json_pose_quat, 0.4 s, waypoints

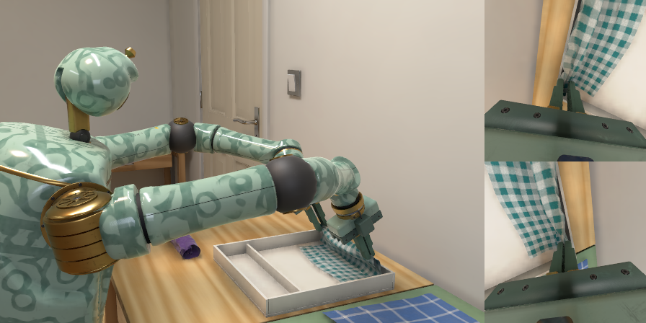R 743 -91 73, 45 6 -89, 89 0 45, 2. L 745 114 74, 45 -7 -89, -90 -1 -45, 9. Base. Camera 61 -985 521, 38 90 -21, 92 -39 -1
{"right": {"position": [0.743, -0.091, 0.073], "rotation": [0.143, 0.681, 0.694, 0.185], "gripper": 0.002}, "left": {"position": [0.745, 0.114, 0.074], "rotation": [0.139, -0.685, 0.691, -0.185], "gripper": 0.009}, "base": [0.000, 0.000, 0.000]}

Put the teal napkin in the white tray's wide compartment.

{"right": {"position": [0.724, -0.091, 0.060], "gripper": 0.003}, "left": {"position": [0.727, 0.114, 0.061], "rotation": [0.138, -0.685, 0.691, -0.184], "gripper": 0.008}}
